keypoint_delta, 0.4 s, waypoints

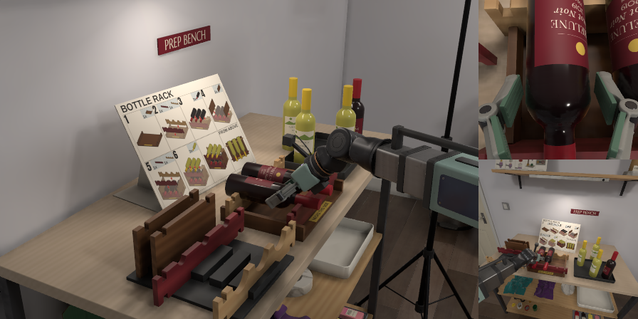R 94 573 1160, -63 70 34, 47 0 88, 73. Camera 642, 0 38 93, 100 0 0

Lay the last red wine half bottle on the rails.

R508421526510512487503511491
